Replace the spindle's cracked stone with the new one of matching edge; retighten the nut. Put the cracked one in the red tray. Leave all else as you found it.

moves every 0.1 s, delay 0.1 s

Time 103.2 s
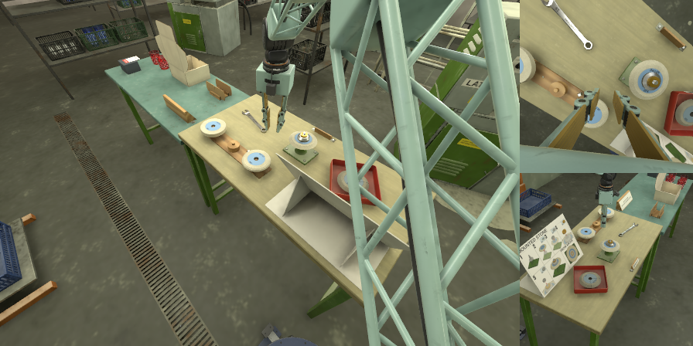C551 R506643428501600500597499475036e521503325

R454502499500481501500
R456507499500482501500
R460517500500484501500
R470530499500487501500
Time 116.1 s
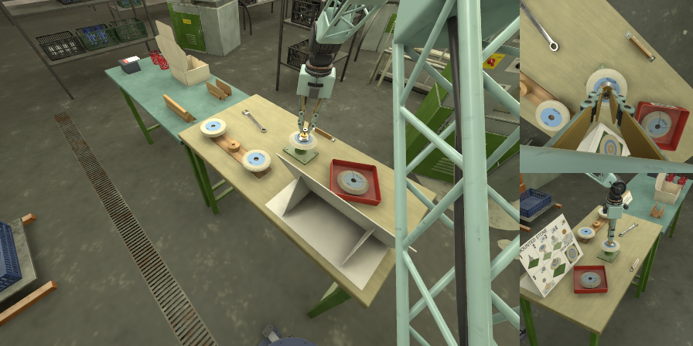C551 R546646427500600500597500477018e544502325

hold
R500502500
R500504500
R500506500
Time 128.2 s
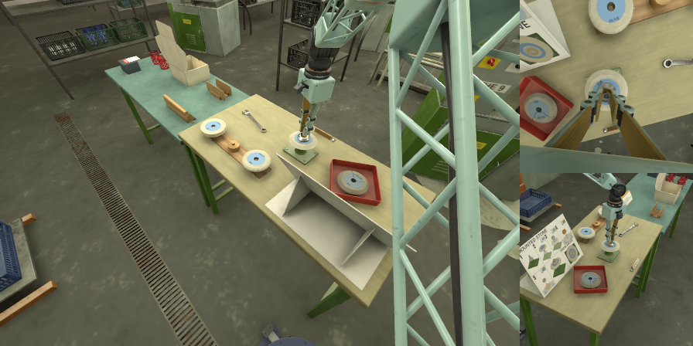C551 R546649428500600500483500599018e544503327

R500500500500543500500
R500500500500543500500
R500500500500543500500
R500500500500543500500
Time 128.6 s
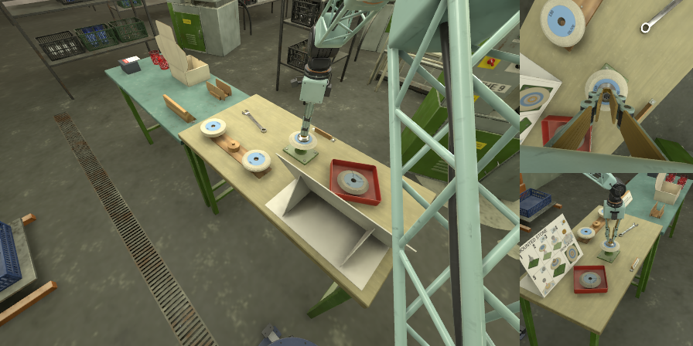C551 R546649428500600500544500590018e544503327

R500500500500542500500
R500500500500543500500
R500500500500543500500
R500500500500541500500
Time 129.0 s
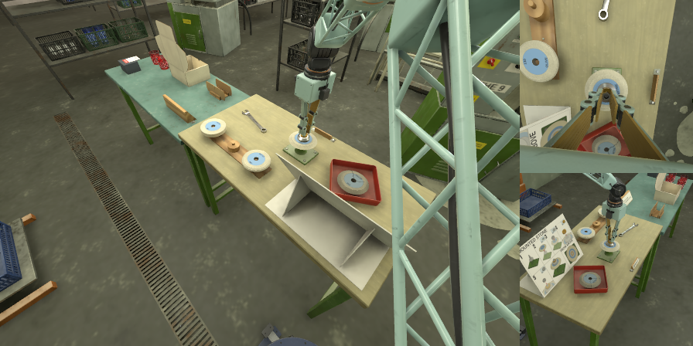C551 R546649428500600500588500547018e544504327

R500500500500527500500
R500500500500511500500
hold
hold
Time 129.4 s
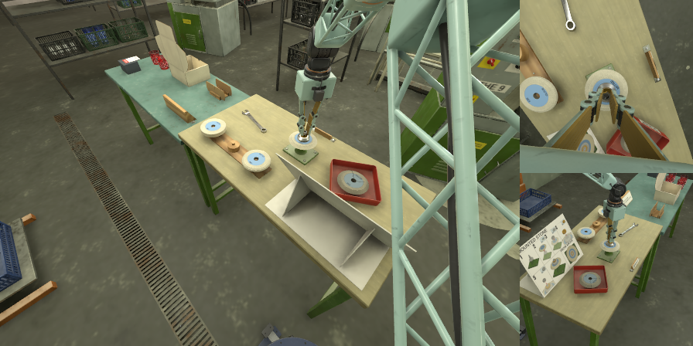C551 R546649428500600500598500517018e544504327

R500500500500500500510
hold
hold
hold
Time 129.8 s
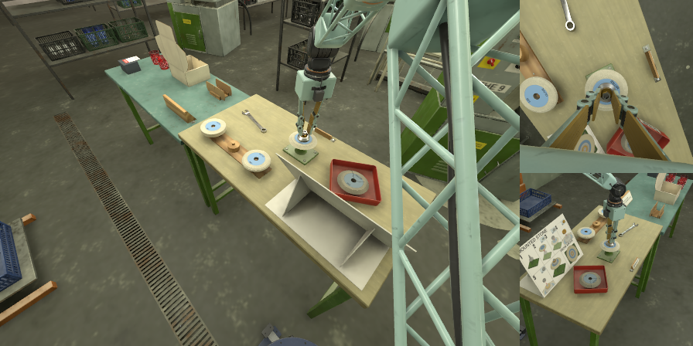C551 R546649428500600500598500517028e544504327

R500500500500498500500
R500500500500484500500
R500500500500468500500
R500500500500459500500
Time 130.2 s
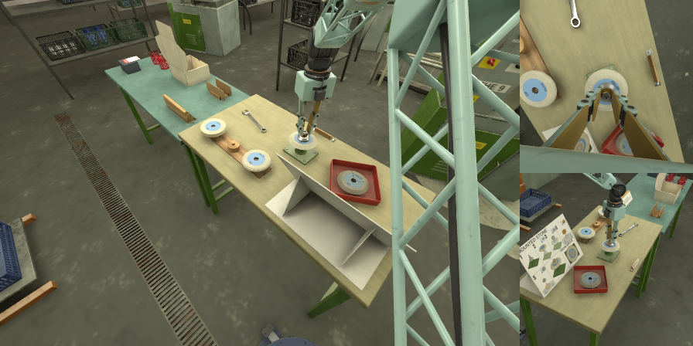C551 R546649428500600500592500539028e544503327

R500500500500457500500
R500500500500457500500
R500500500500457500500
R500500500500457500500
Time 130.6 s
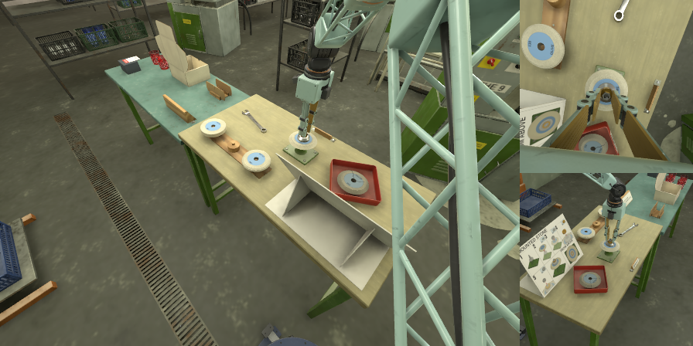C551 R546649428500600500552500585028e544503327

R500500500500457500500
R500500500500458500500
R500500500499458500500
R500500500499457500500
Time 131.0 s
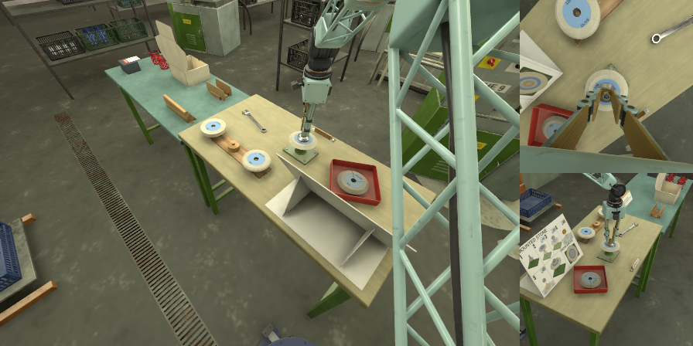C551 R546649428500600500493500600028e544504327

R500500500500457500500
R500500500500457500500
R500499500500457500500
R500500500500457500500
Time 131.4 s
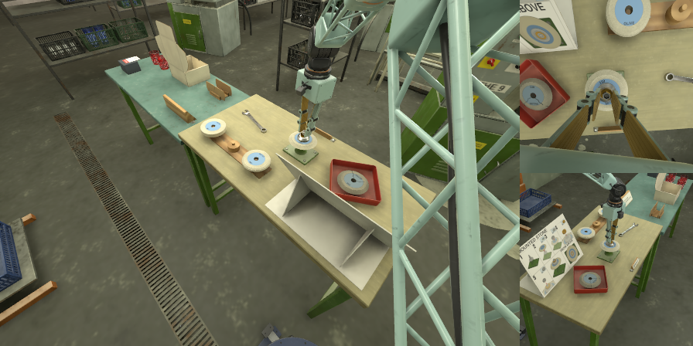C551 R546649428500600500436500576028e544504327

R500500499500457500500
R500500500500458500500
R500500500500458500500
R500500500500457500500
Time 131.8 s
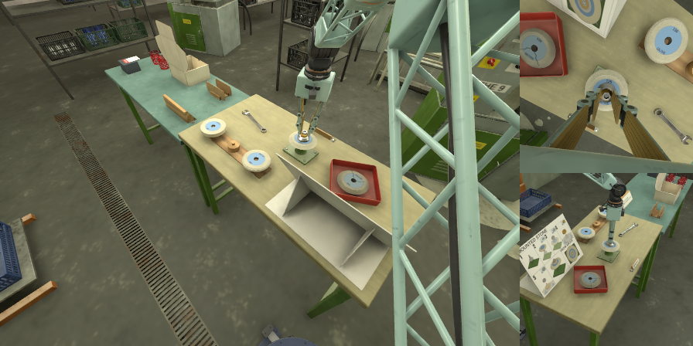C551 R546649428500600500403500525028e544504327

R500500500500457500500
R500500500500457500500
R500500500500457500500
R500500500500457500500
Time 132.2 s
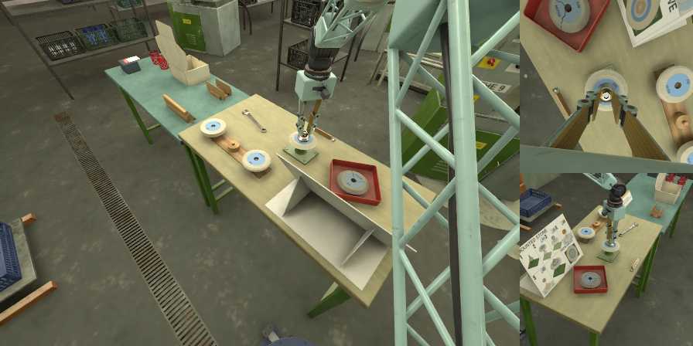C551 R546649428500600500407500463028e544504327

R500501500500458500500
R500500500500458500500
R500499500500457500500
R500500500500457500500
